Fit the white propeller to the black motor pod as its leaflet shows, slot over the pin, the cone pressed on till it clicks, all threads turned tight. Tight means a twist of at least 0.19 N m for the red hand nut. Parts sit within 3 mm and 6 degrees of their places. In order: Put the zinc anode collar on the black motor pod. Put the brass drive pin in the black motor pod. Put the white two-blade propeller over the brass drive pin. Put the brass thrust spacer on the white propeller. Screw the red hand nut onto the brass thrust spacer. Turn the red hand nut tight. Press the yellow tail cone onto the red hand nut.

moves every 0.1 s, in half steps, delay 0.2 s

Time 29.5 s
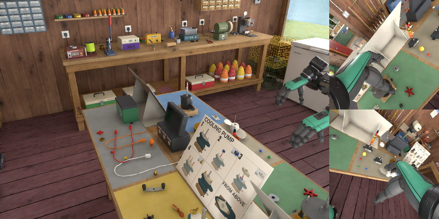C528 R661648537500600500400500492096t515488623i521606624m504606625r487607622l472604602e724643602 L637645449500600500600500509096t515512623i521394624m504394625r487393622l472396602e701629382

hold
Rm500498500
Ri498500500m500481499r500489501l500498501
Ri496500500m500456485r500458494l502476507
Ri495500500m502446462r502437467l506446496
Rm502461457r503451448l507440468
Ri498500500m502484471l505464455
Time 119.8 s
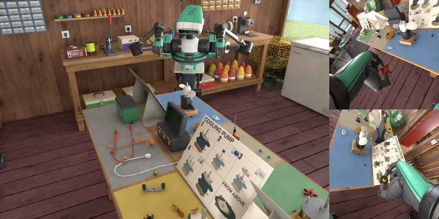C528 R493635718500600500486500401014t517526607i517566608m506544563r490543556l478541551e442638782 L598635703500600500514500599011t519472607i518437608m506455563r490457556l478458551e666633760

B505559409
B505559409
B505559410
B505559410
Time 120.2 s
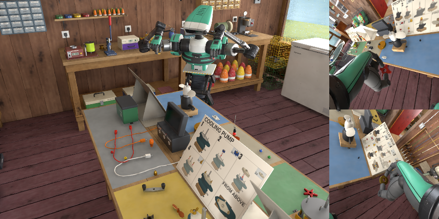C528 R490635733500600500462500408014t517526607i517566608m506544563r490543556l478541551e456638808 L587635692500600500539500592011t519472607i518437608m506455563r490457556l478458551e668633730

B504558412
B504556414
B504554417
B504552419
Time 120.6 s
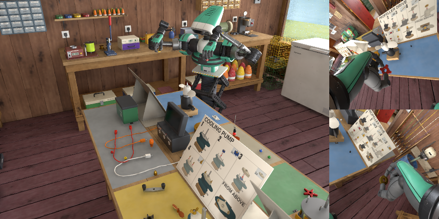C528 R490635748500600500440500420014t517526607i517566608m506544563r490543556l478541551e477638829 L575636684500600500561500580011t519472608i518437608m506455563r490457556l478458551e662633701

Lt499495497 B503550423
B503547428
B503544433
B503540438
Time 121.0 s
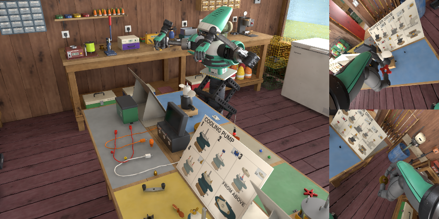C528 R494635761500600500424500435014t517526607i517566608m506544563r490543556l478541551e499638844 L561636680500600500577500564011t518472608i518437608m506455563r490457556l478458551e650633677

B502537443
B501533450
B501529456
B501524463
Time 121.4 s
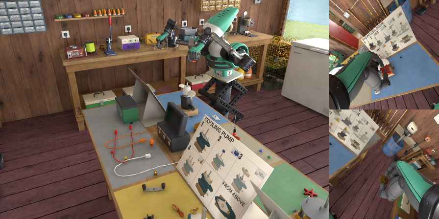C528 R498635770500600500414500450014t517526607i517566608m506544563r490543556l478541551e519638851 L551636679500600500587500550011t518472607i518437608m506455563r490457556l478458551e637633660

B501520469
B500516476
B500511484
B500506491
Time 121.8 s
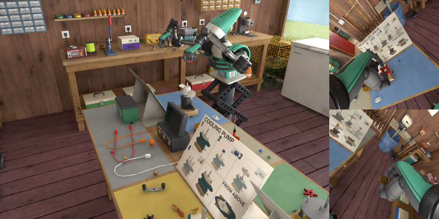C528 R501635774500600500409500458014t517526607i517566608m506544563r490543556l478541551e531638854 L546636679500600501591500542011t518472607i518437608m506455563r490457556l478458551e628633650

B500504497
B500508500
B500516501
B500525500
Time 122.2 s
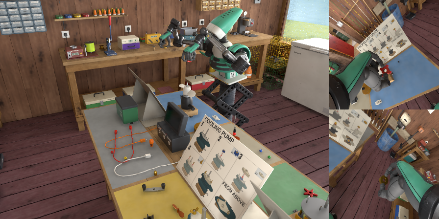C528 R502635776500600500408500461014t517526607i517566608m506544563r490543556l478541551e535638854 L544635679500600500592500539011t518472607i518437608m506455563r490457556l478458551e625633648

B500534500
B500542500
Rt499507496i502491496 B500549500
B500555499
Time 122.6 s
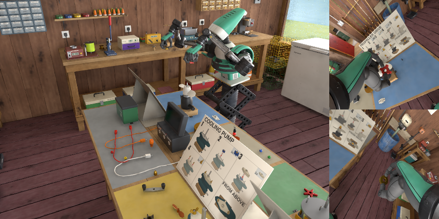C528 R507635766500600500408500461014t517526607i517566608m506544563r490543556l478541551e539638845 L548635669500600500592500539011t518472607i518437608m506455563r490457556l478458551e629633639

B500560499
B500564499
B500567500
B500569500
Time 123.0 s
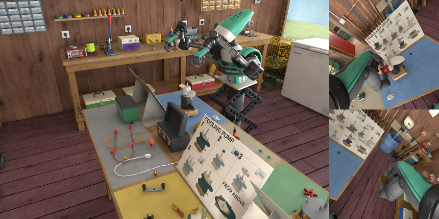C528 R514635748500600500408500461014t516527607i518566608m506544563r490543556l478541551e547638826 L555635651500600500592500539011t518472607i518437608m506455563r490457556l478458551e637633619

B500568500
B500567499
B500565499
B500561499
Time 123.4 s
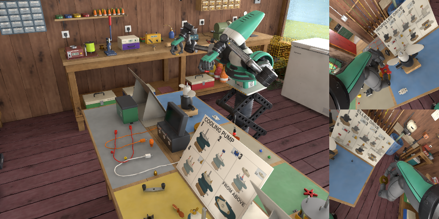C528 R525635722500600500408500461014t516527607i518566608m506544563r490543556l478541551e558638800 L566636625500600500592500539011t518472607i518437608m506455563r490457556l478458551e648633594

B500556500
B500550500
B500543500
B500535499
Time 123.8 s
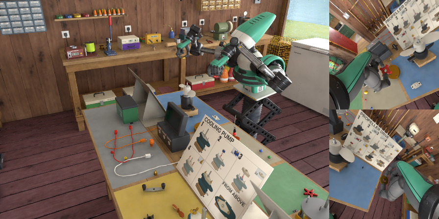C528 R536635697500600500408500461014t516527607i518566608m506544563r490543556l478541551e568638778 L577636600500600501592500538011t518472607i518437608m506455563r490457556l478458551e657633571

B500527500
B500518500
B500509500
hold
